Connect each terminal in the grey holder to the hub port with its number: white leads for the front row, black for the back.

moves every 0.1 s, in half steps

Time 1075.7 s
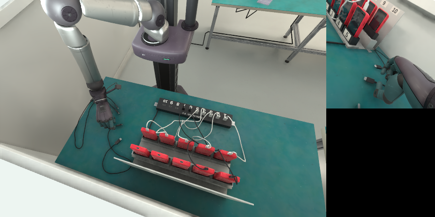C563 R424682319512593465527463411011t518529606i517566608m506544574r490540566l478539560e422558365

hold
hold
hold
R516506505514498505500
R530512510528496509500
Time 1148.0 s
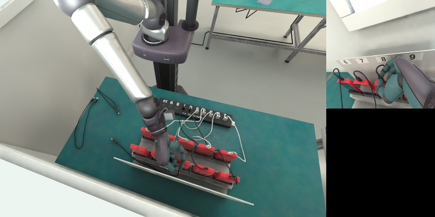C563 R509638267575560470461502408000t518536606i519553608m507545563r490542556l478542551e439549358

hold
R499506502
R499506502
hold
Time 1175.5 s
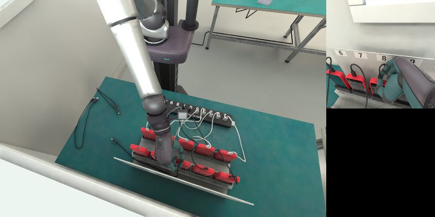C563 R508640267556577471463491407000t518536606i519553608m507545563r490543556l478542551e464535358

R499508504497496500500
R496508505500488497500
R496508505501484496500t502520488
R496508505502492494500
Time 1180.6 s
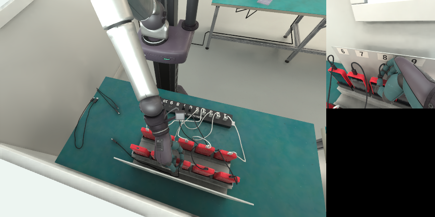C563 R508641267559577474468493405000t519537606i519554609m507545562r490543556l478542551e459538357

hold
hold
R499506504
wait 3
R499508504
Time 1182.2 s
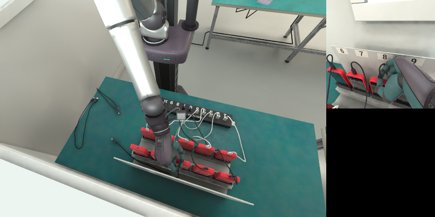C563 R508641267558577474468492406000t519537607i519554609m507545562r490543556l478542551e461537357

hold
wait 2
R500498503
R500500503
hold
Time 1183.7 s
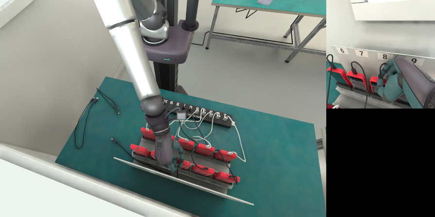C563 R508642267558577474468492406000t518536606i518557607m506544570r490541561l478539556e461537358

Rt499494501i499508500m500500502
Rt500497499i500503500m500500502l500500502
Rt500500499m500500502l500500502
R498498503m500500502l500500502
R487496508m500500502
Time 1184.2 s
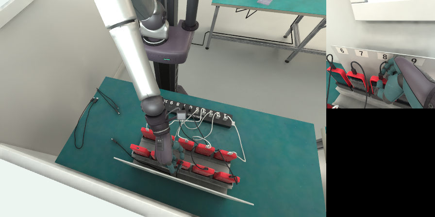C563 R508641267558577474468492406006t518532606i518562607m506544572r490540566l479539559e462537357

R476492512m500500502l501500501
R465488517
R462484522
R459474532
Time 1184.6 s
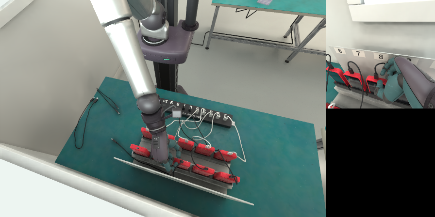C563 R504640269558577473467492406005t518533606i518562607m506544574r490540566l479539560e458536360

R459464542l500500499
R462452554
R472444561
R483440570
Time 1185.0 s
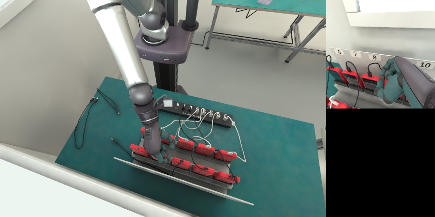C563 R498634276558577473467492406005t518533606i518562607m507544574r490540566l479539559e453531368

R493442570
R497456555
hold
hold
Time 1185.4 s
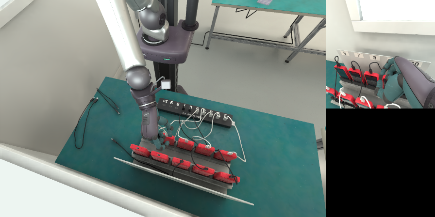C563 R497627284558577473467492406005t518533606i518562607m507544574r490540566l479539559e453525378

hold
hold
R470486520t500498500i500501500
R440476535
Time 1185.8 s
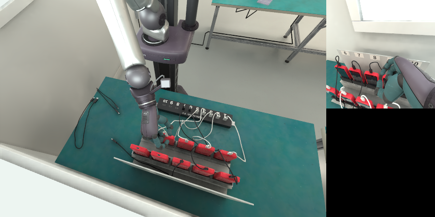C563 R497626285558577474468492406006t518532606i518562608m507544574r490540566l479539559e452524380

R410468551
R404470553
R426478543
R457486525
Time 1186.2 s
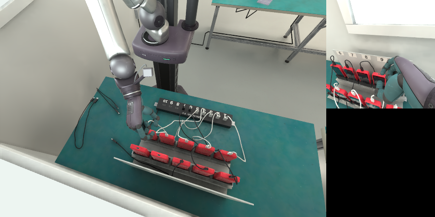C563 R484622292558577473467492406008t518531606i518563608m506544574r490540566l479539559e440525392

hold
hold
hold
hold
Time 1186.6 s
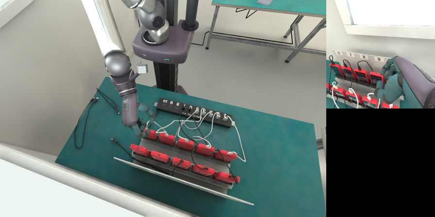C563 R482622293558577474468492406008t518531606i518563608m506544574r490540566l479539559e437526395

B499500500
B492499500
B479496500
B464494500
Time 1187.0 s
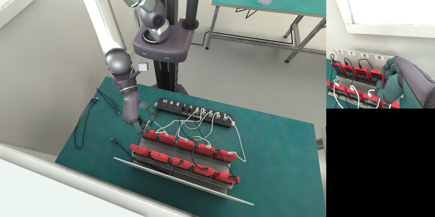C563 R482622298558577474468492406008t518531606i518563608m506544574r490540566l479539559e438526398

B451492500
B443490501
B438489501
B439489501
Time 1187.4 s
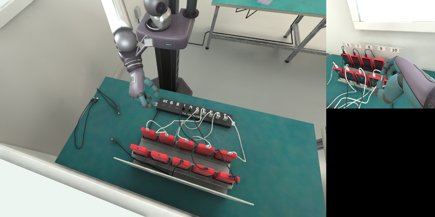C563 R485621323558577474468492406008t518531606i518563608m506544574r490540566l479539559e440526421

B444491500
B453492500
B465494500
B479496500
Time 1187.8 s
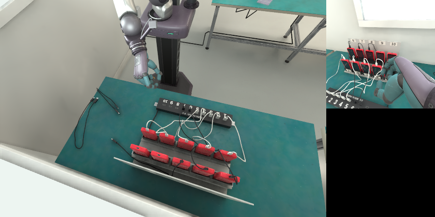C563 R488621341558577473468492406008t518531606i518563608m506544574r490540566l479539559e443526441

hold
hold
hold
hold
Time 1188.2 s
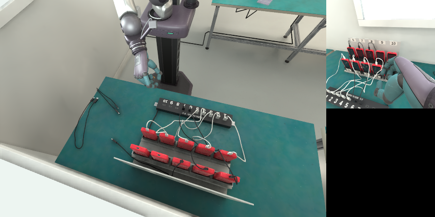C563 R487622341558577474468492406008t518531606i518563608m506544574r490540566l479539559e443526442

R499498504
hold
hold
hold
R467502483503504510500
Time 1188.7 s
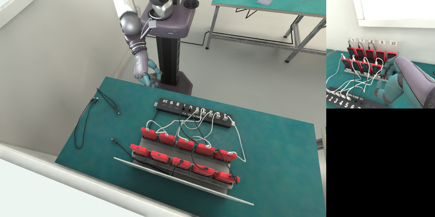C563 R487622341558577474468492406008t518531606i518563608m506544574r490540566l479539559e443526442

R433508463506506519500
R403518446510510527500
R389530438510510530500
R385540437510510530500
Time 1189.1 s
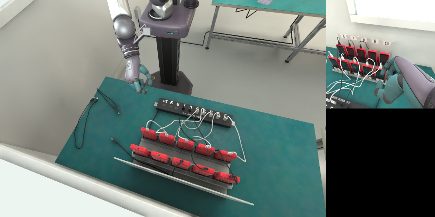C563 R476624334549584475465492407008t518531606i518563608m506544574r490540566l479539559e443527439

R384548435510510530500
R386554436509510529500
R387558437510510527500
R390562437510510527500
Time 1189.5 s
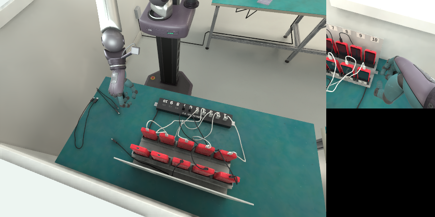C563 R458633324535591478462492408008t518531606i518563608m506544574r490540566l479539559e443531429

R392566438510510527500
R395572437510510527500
R397576437511510528500
R403584439511510528500
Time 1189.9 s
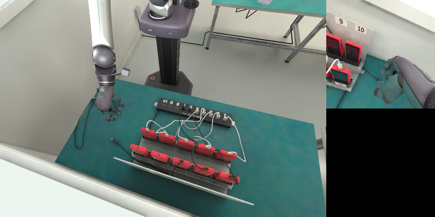C563 R441643315521596482458492409008t518531606i518563608m506544574r490540566l479539559e444538417

R408590440511510528500
R417598444511510528500
R428606447511510528500
R446618455511508526500
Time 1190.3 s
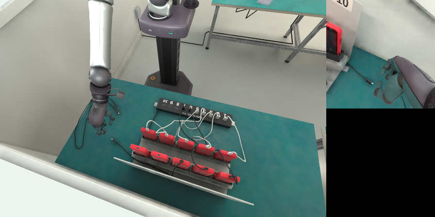C563 R427658306507599488455492411008t518531606i518563608m506544574r490540566l479539559e449550402

R464622464507506520500
R482594477505504514500
hold
R498522496499502504500
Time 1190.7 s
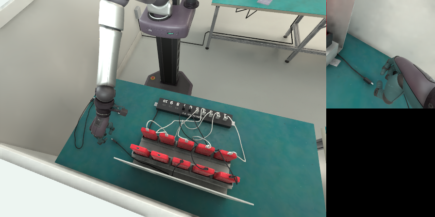C563 R422674302498600492454492412008t518531606i518563608m506544574r490540566l479539559e456562390

hold
hold
hold
hold
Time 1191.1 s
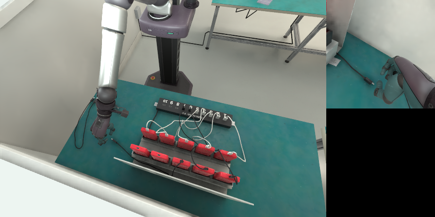C563 R422675301497600491453491412008t518531606i518563608m506544574r490540566l479539559e458563389

hold
hold
R511518496500502500500
R520540490500506500500
R528560486
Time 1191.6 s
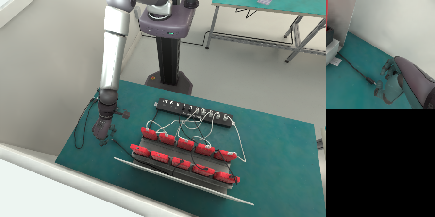C563 R424678300497600491452491413008t518531606i518563608m506544574r490540566l479539559e460565388

R527568487500506500500
R519560491
R511550496
R506532499
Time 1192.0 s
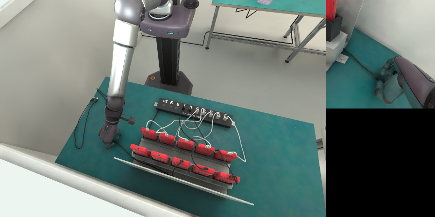C563 R426687299497600492450491414008t518531606i518563608m506544574r490540566l479539559e466573383

hold
hold
Rt500505500i500495500
hold
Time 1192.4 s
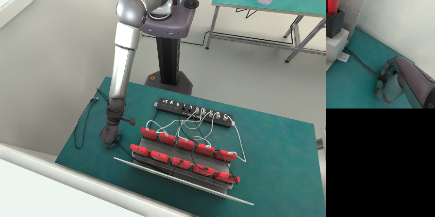C563 R427689299497600492450491414004t518533606i518561608m507544574r490540566l479539559e467575382

Ri500495500
Ri501495500
Rt500501500i501495500
Rt500501500i499500500
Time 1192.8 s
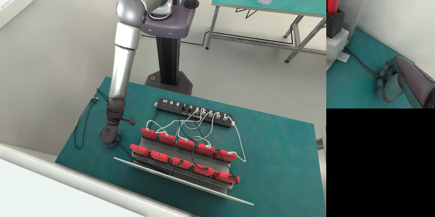C563 R427689299497600492450491414000t518535606i519556608m507544574r490540566l479539559e467575382

Rt500499499i500499499
Rt500501498i500497498m500500497r500500497l500500497
hold
Rt501503499i501496499m500500497r500500497
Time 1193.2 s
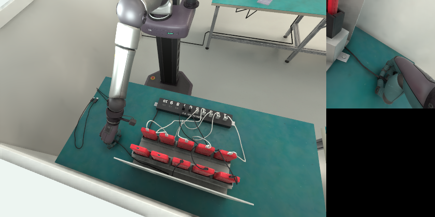C563 R427689299497600492450491414000t517535605i519555607m507544572r490540563l478539557e467575382

Rt501504499m500500497r500500497l501501498
Rm500500497l501501498
Rm500500497r500500497l501501498
Ri500496498m500500497r500501497l500500498
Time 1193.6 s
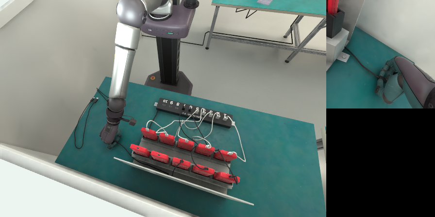C563 R427689299497600492450491414000t518536606i519555608m507544568r490540560l479540554e467575382

Rm500500497l500500498
R499498502500498500500
R498496503500488500500
R496494505500476500500m500501499r500501499l500501499
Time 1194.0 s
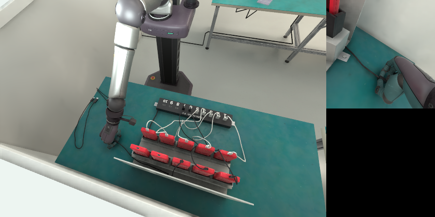C563 R427689299497600492452491413000t518535606i519555608m507544565r490541558l478540553e466575382

R495494506500466500500
R496494509500460500500
R497496508500458500500
R495496506498458499500e334542581
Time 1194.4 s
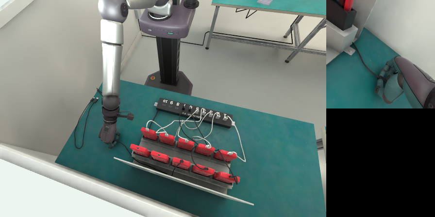C563 R426689300499600492471492405000t518536606i519555608m507545565r490542558l478541552e450574388

R496496505498458499500
R492494504498458499500
R491492506497458500500
R488492506497458500500
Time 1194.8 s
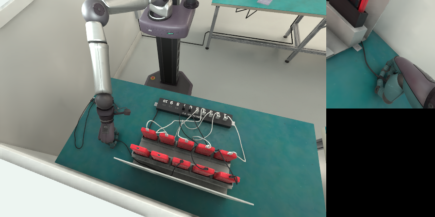C563 R426689300500600492492492401000t518535606i519555608m507545565r490542558l478541552e427585402

R490496507498458499500
R492500507498460499500
R495502506498470499500
Rt500503499i501497499r500501500
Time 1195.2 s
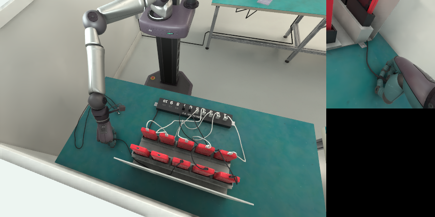C563 R425689301502600492511492401000t518535606i519555608m507545565r490542558l478541552e416600411

Rt500501500i500499500r500501500
Rt500499500i500501500r500499500
Rt500497500i499503500r500499500
Rt500495500i499505499
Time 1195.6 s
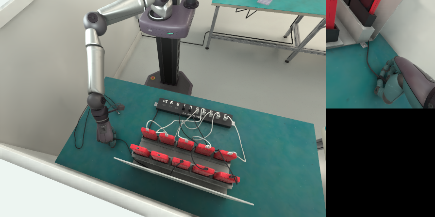C563 R425689301502600492514491401002t518533606i518557608m507545565r490541558l478541552e416603413

Rt500493501i499509499m500500502r500500503l500499502
Rt499498501i499506500m500500506r500500504l501497503
Rr500499503l501497504
Rm499500505r500500502l501498503
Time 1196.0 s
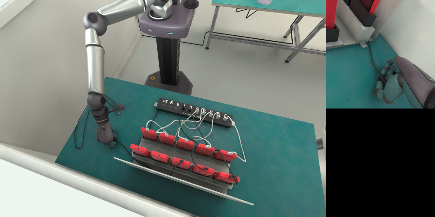C563 R425689301503600492514491401009t517530607i518564608m507545570r490541561l479538556e416603413

Rt500500499m499499504r500500502l500500502
Rm500499503r500500502l500500502
Rr500500502
Rm500500501r500500502l500500502
